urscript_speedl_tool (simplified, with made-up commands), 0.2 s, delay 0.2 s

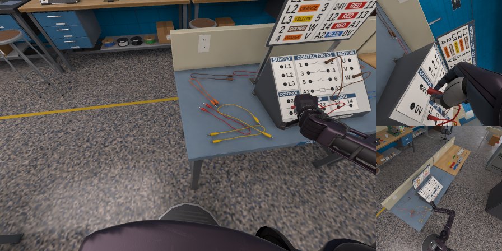R 443 424 396, 45 77 46, 3 -52 85, 2, tips 13 29 104, 14 49 105, 6 38 53, -8 36 47, -19 35 43. Base. Head 6 55. Camera 581, 0 82 58, 100 0 0

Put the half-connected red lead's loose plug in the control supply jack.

speedl(in_tool([-0.026, 0.069, 0.069, -0.16, -0.65, -0.14]), a=5)
rq_move(255)
set_thumb([0.000, 0.000, 0.000])
set_index([0.000, 0.000, 0.000])
set_middle([0.000, 0.000, 0.000])
set_ring([0.000, 0.000, 0.000])
set_little([0.000, 0.000, 0.000])
set_base([0.000, 0.000, 0.00])
set_head([0.00, 0.00])
